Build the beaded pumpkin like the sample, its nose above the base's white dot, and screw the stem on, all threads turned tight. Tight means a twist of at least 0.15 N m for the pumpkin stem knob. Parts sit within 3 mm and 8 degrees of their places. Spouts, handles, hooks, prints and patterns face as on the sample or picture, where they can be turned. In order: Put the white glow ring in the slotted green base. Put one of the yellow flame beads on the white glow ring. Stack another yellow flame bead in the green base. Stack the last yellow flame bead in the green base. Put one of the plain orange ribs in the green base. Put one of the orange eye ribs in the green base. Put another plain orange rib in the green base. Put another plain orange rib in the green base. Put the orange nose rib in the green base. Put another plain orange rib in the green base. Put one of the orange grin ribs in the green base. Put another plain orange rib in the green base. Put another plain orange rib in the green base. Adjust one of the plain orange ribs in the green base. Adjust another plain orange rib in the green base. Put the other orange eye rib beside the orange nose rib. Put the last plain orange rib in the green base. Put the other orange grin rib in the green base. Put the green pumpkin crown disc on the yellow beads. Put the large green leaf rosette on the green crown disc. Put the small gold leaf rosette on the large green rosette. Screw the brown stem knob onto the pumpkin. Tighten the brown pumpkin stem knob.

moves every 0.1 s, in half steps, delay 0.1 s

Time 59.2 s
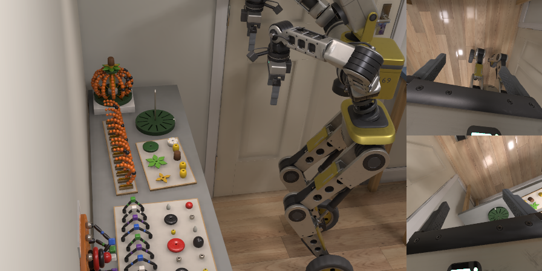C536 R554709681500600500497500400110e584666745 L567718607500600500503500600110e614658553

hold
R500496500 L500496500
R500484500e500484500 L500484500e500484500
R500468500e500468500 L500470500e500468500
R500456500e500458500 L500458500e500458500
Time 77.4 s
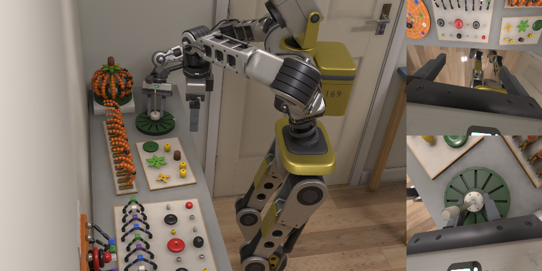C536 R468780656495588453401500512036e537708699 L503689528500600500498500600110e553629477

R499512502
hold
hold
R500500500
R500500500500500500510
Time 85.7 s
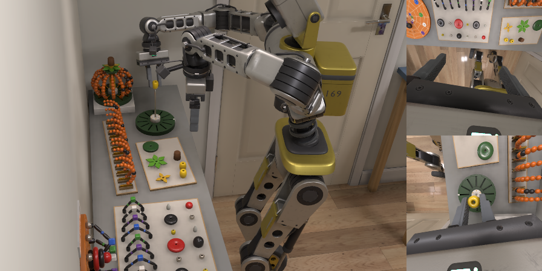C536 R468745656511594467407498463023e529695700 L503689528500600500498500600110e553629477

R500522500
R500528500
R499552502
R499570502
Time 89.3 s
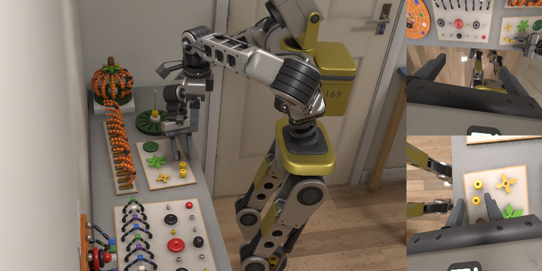C536 R497773588518588457407500462041e521718675 L503689528500600500498500600110e553629477

hold
R500500500
R500502500
R500510500
R499522502
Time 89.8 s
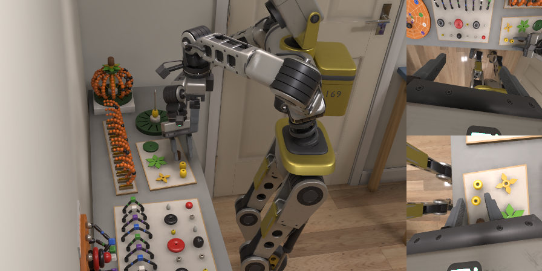C536 R497773588518588457407500462041e521718675 L503689528500600500498500600110e553629477

R499536502
R499546502
R500540500
R500528500
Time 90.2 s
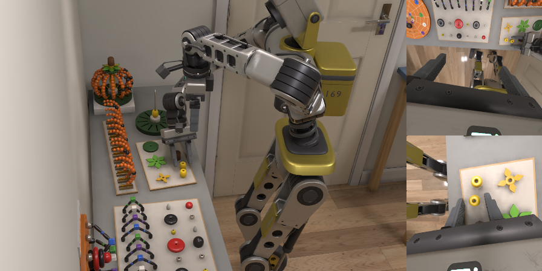C536 R497782588518588457407500462041e522721674 L503689528500600500498500600110e553629477

R500512500
hold
R500500500
hold
R500500500500500500460
hold
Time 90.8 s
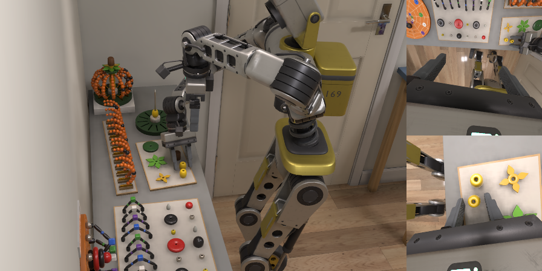C536 R497784588518588457407500462041e523722673 L503689528500600500498500600110e553629477

hold
hold
hold
hold
R499486502
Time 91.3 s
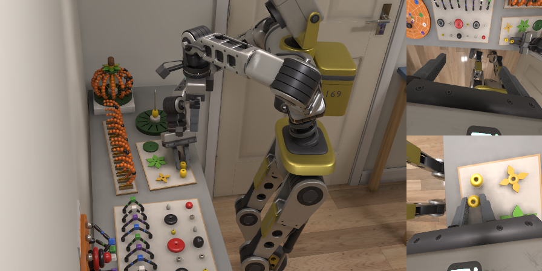C536 R497784588518588457407500462024e523722673 L503689528500600500498500600110e553629477

R498468504
R492444516
R484430534
R472424566
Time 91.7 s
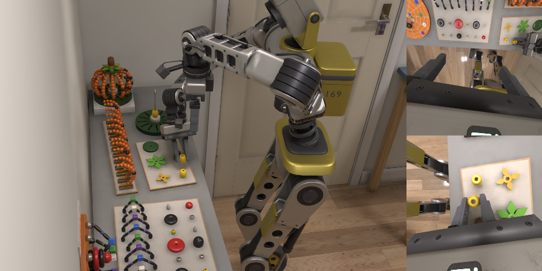C536 R496775591518588457407500462024e522719676 L503689528500600500498500600110e553629477

R462426592500502500500
R455436607500510500500
R453444611500518500500
R451450616501522498500
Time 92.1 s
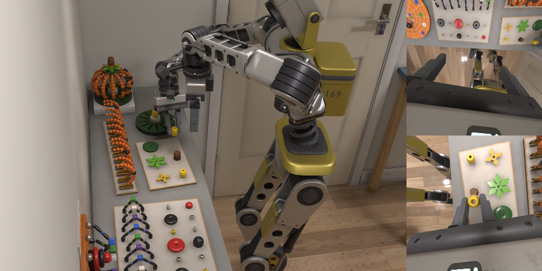C536 R487760611515588456405500467024e524709688 L503689528500600500498500600110e553629477

R450452618501524498500
R450452618500524500500
R451454614500522500500
R457462608500516500500
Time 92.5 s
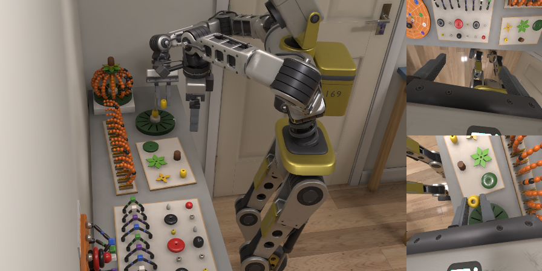C536 R476750636507588454401500485024e532700700 L503689528500600500498500600110e553629477

R463472595500508500500
R473484569
R483494541
R492500518
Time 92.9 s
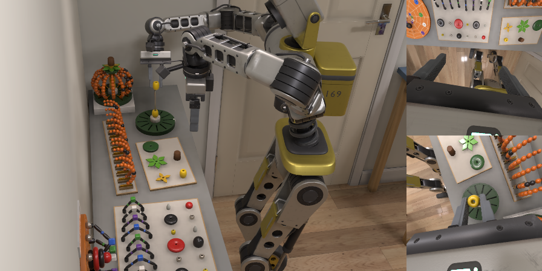C536 R468744654505588453401500490024e534696703 L503689528500600500498500600110e553629477

hold
hold
hold
hold
R500506500
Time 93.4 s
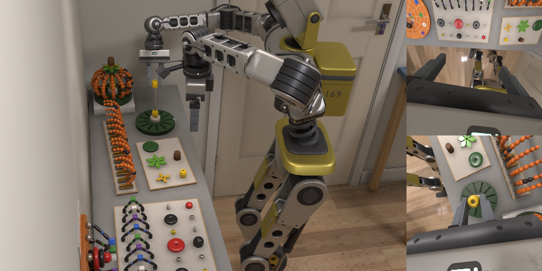C536 R468744656505588453401500490024e534696703 L503689528500600500498500600110e553629477

R500512500
R500518500
R500522500
R500534500
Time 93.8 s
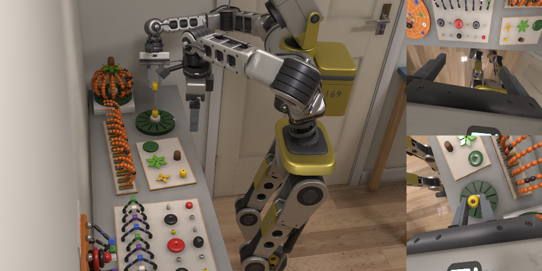C536 R468747656505588453401500490024e534696702 L503689528500600500498500600110e553629477

R500548500
R500564500
R500572500
R500568500502502501500
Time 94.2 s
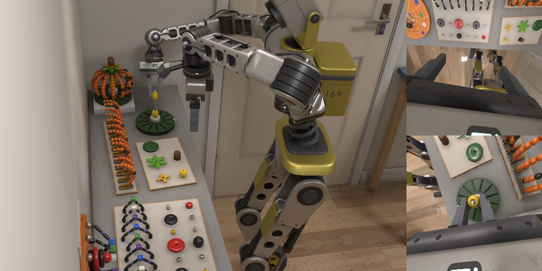C536 R468759656505588453401501490024e534700701 L503689528500600500498500600110e553629477

R500554500
R500536500
R500524500
hold
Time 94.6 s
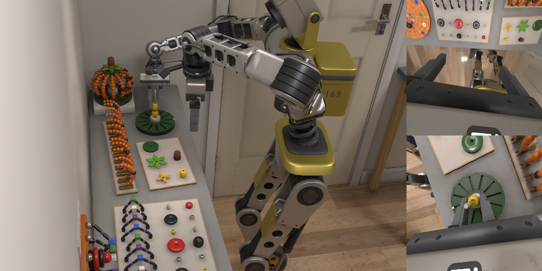C536 R468769656504588454400500491023e534704699 L503689528500600500498500600110e553629477

hold
hold
R500500500500500500510
hold
hold
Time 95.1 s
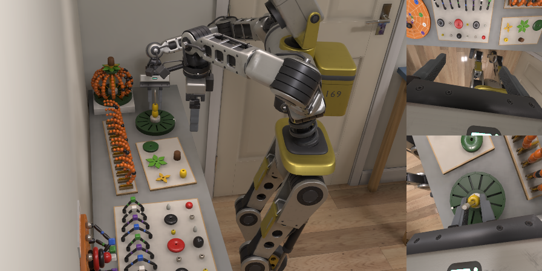C536 R468770656504589454400500491033e534705699 L503689528500600500498500600110e553629477

hold
R500492500
R500480500
R500460500
R499436497
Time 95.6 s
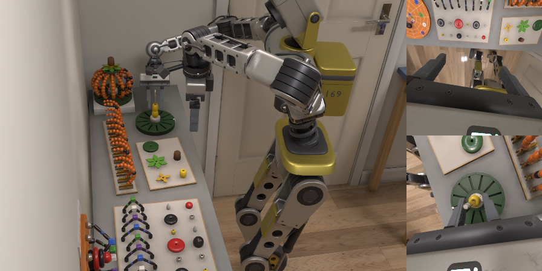C536 R468768656504589454400500491033e534704699 L503689528500600500498500600110e553629477

R500430487500498500500
R504442469498496499500
R508466444498494499500
R516488419500492500500
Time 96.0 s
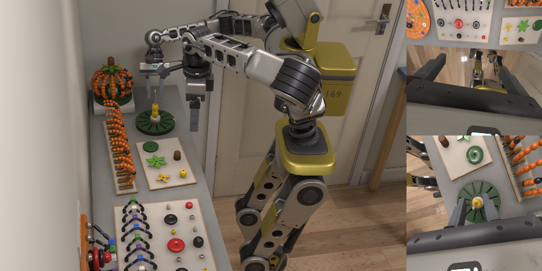C536 R468755652505588454401500489033e534700701 L503689528500600500498500600110e553629477

R527508398500490500500e480510482
R537520387500490500500
R542528385500488500508
R547532385500488500500
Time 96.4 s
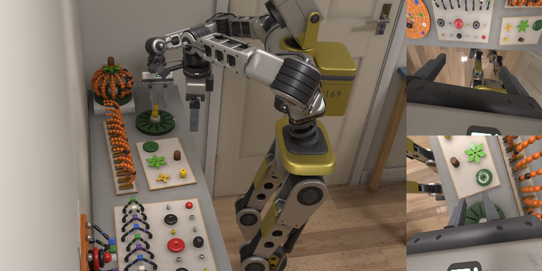C536 R474755632508589454402500483033e529702697 L503689528500600500498500600110e553629477

R549534388500488500500
R551536389498488499500
R551536389498488499500
R551536389500488500500
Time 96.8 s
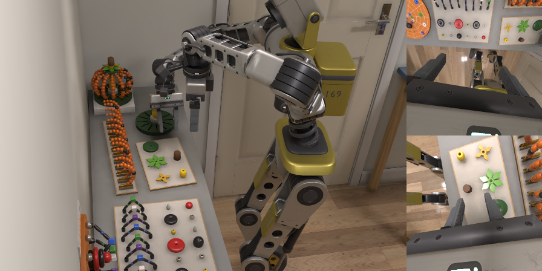C536 R485763607513588455404500474041e524710687 L503689528500600500498500600110e553629477

R548534397500490500500
R541532407500492500500
R528526429499494502500
R517520455
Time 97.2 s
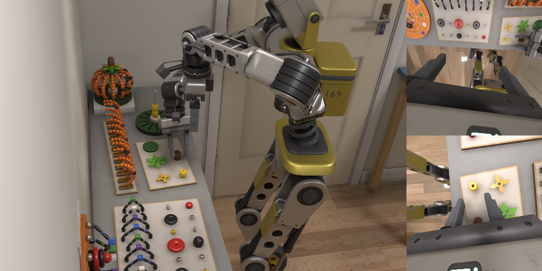C536 R495770585516588456406501466041e519717673 L503689528500600500498500600110e553629477

R506514477
hold
hold
hold
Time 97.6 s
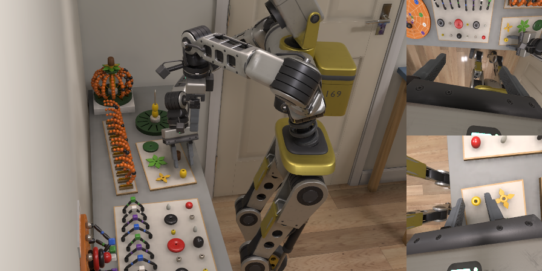C536 R498773578516588456406500465041e518720668 L503689528500600500498500600110e553629477

hold
R500510500
R500522500
R500536500
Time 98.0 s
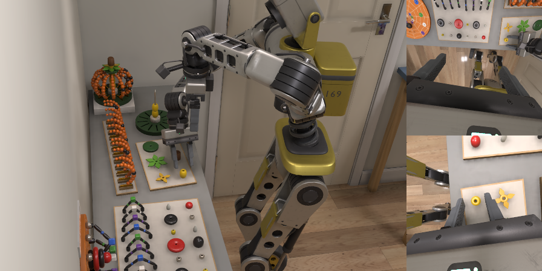C536 R497774578516588456406500465041e518720668 L503689528500600500498500600110e553629477

R499544502
R502540501
R500528500
R500514500
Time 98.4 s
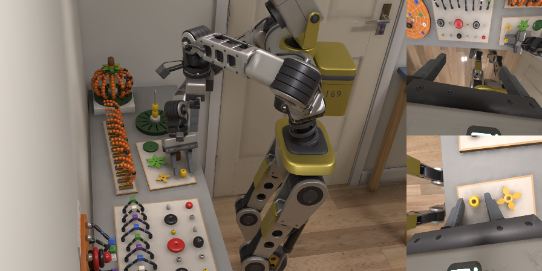C536 R498783578516588456406500465041e520723667 L503689528500600500498500600110e553629477

hold
hold
R500500500500500500460
hold
hold
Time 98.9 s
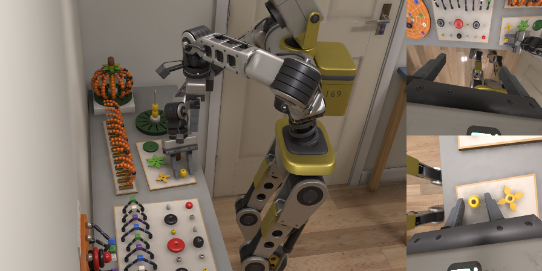C536 R498784578516588456406500465040e520723666 L503689528500600500498500600110e553629477

hold
hold
hold
R499486502
R498472504
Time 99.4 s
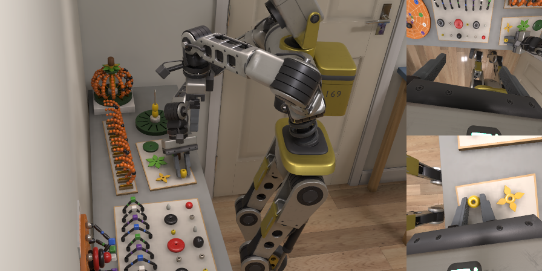C536 R498784578516588456406500465024e520723666 L503689528500600500498500600110e553629477

R492456518
R487446538
R478440567
R471440592501502498500
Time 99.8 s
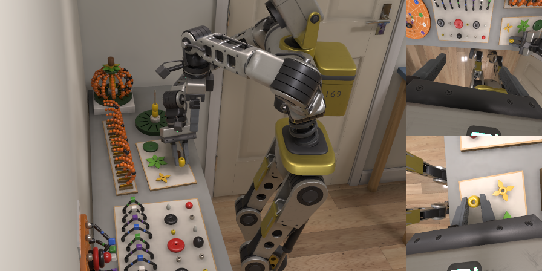C536 R495774584516588456406500465024e519719671 L503689528500600500498500600110e553629477

R464444607501506498500
R460450609500512500500
R459454611500516500500
R459454611500518500500
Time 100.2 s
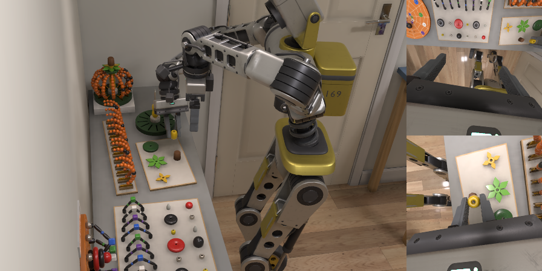C536 R487762607513588455404500471024e524710687 L503689528500600500498500600110e553629477

R457454612500518500500
R455454611500518500500
R453454611501518498500
R454456609501518498500
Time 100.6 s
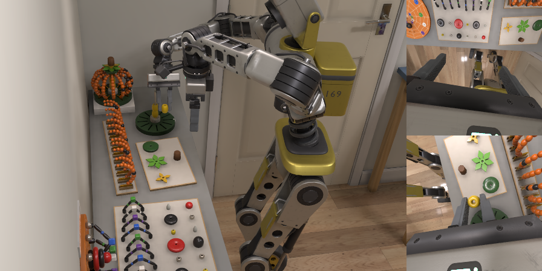C536 R477752632507588453401500485024e531702699 L503689528500600500498500600110e553629477

R460464601500512500500
R469474587500508500500
R478486562
R487494538
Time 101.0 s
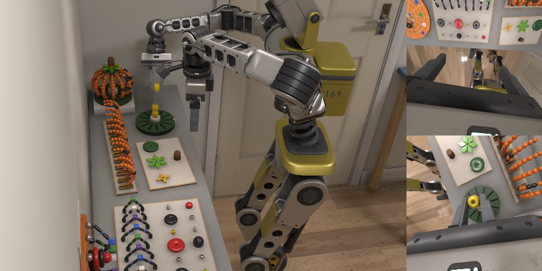C536 R469744652504588453400500493024e535696703 L503689528500600500498500600110e553629477

R494498517
hold
R500502500
hold
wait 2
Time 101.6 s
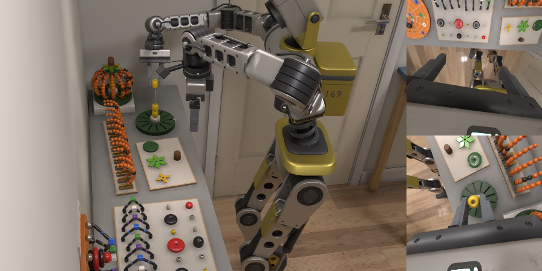C536 R468744656503588453400500493024e535695703 L503689528500600500498500600110e553629477

R500506500
R500512500
R500518500
R500524500
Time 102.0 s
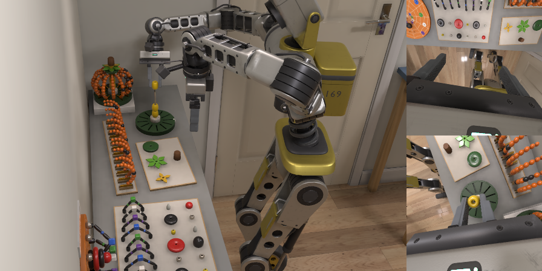C536 R468746656504588453400500493024e535696703 L503689528500600500498500600110e553629477

R500538500
R500552500
R501558498
R500554500
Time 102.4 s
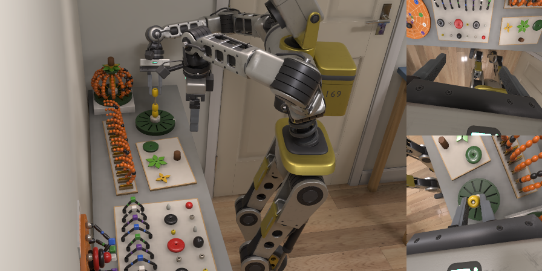C536 R468755655504588453400501493024e535699702 L503689528500600500498500600110e553629477

R500540500
R500526500
R500512500
hold
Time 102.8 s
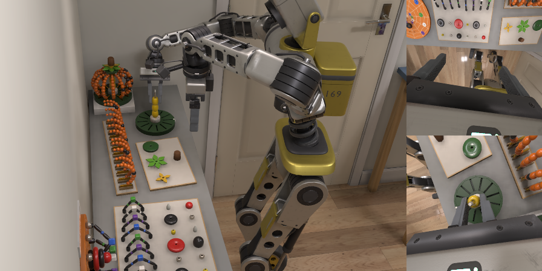C536 R468763655504588453400500493024e534702700 L503689528500600500498500600110e553629477

hold
R500500500500500500510
hold
hold
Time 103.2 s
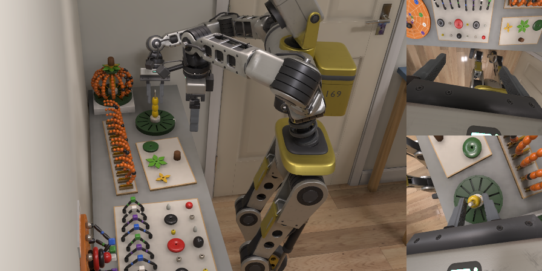C536 R468763655503588453400500493034e534702700 L503689528500600500498500600110e553629477

hold
R500492500
R500478500
R498458499502504501500
R498436499503510499500
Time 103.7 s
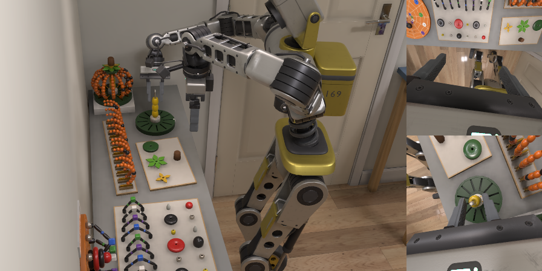C536 R468760655503588453400500494034e535701701 L503689528500600500498500600110e553629477

R495424496505526498500
R489424490511548494500
R476442485514558493500
R463468481512556492500
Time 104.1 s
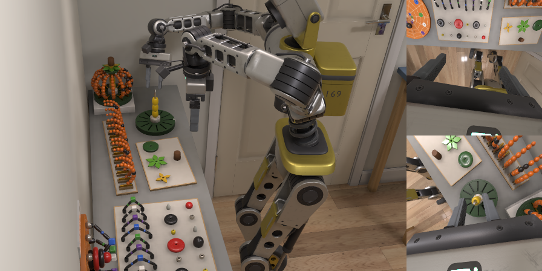C536 R466744654494591460402502519034e536695704 L503689528500600500498500600110e553629477

R447498482511560490491
R432520490513568486500
R426532499512574484500
R426540503508576482500
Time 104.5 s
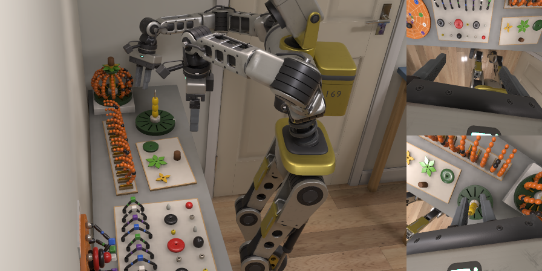C536 R454745651486595474422506562025e528695698 L503689528500600500498500600110e553629477

R430542509507574481500
R433542515506570483500
R445538514504554486500
R463530514501530494500
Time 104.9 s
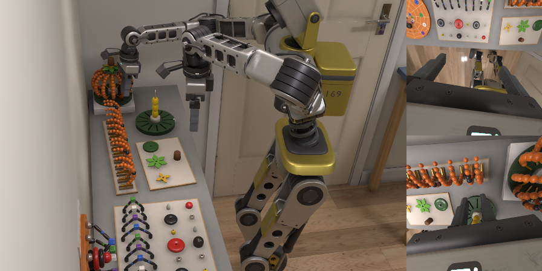C536 R440752653488598484461510591025e515698685 L503689528500600500498500600110e553629477

R480520510501512498500
hold
hold
hold
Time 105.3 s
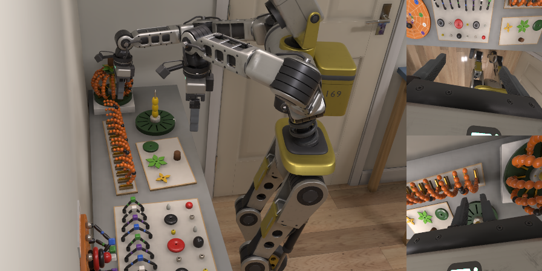C536 R435757654490599487474510596025e511698678 L503689528500600500498500600110e553629477

R500510500
R500520500
R500532500
R499540502
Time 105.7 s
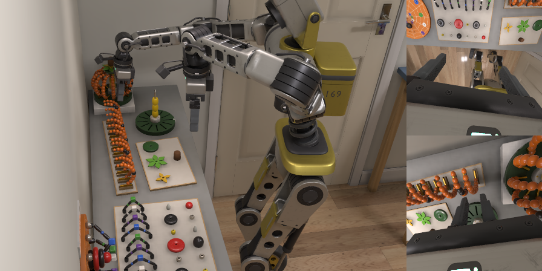C536 R435760654489599487474510596025e511699678 L503689528500600500498500600110e553629477

R499536502
R499524502
R497510507
R498504514
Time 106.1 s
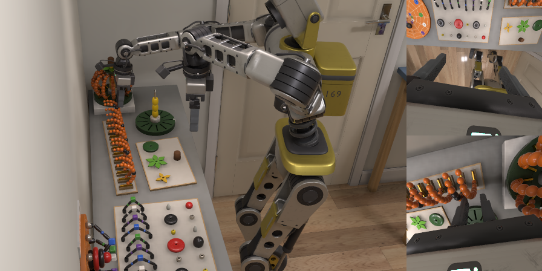C536 R434766655489599487474510596025e511701676 L503689528500600500498500600110e553629477

R498500510
R498500504
R496508498
R493518497
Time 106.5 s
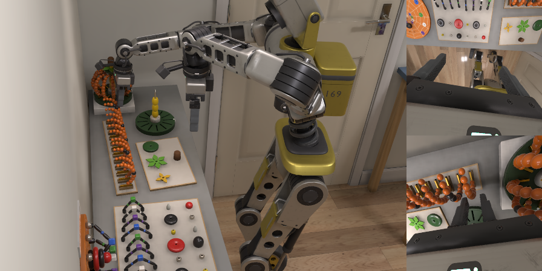C536 R434766657489599487474510596025e510701675 L503689528500600500498500600110e553629477

R491522496
R492520494
R495512497
R498506499
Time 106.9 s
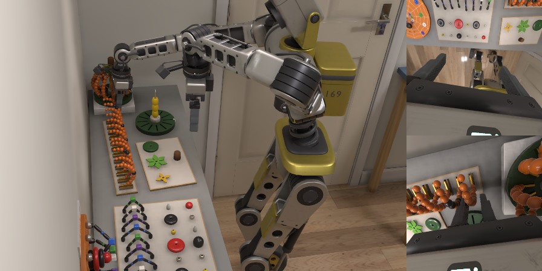C536 R432771655489599487474510596025e509702671 L503689528500600500498500600110e553629477

hold
hold
R500500500500500500475
hold
hold
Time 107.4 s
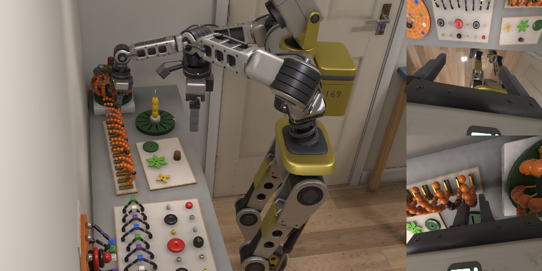C536 R432771656489599487474510596015e508702670 L503689528500600500498500600110e553629477

hold
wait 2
R500486500
R499474502
R503460503500506500500
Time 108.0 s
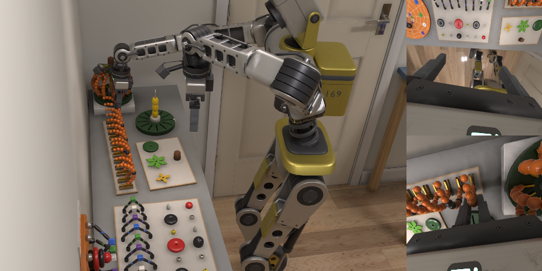C536 R432769656489599487474510596014e508702671 L503689528500600500498500600110e553629477

R511454505500516500500
R524464500502532501500
R537478491503548499500
R548490478503562499500
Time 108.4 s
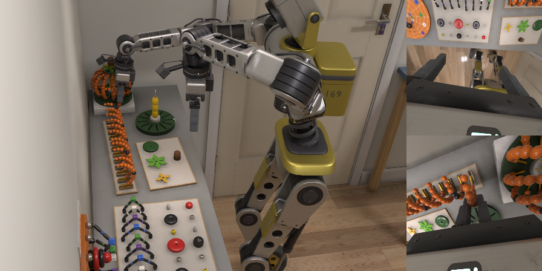C536 R436761656487599490491509599014e512700678 L503689528500600500498500600110e553629477

R554496470503572499500
R556502464503576497500
R555504462503576497500
R553504461503576497500
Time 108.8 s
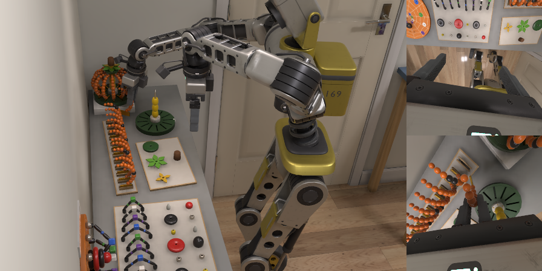C536 R447761649485599501543506590014e518702685 L503689528500600500498500600110e553629477

R556504460503576497500
R556506460503576495500
R557508463503576495500e498514486
R558510470502570496500
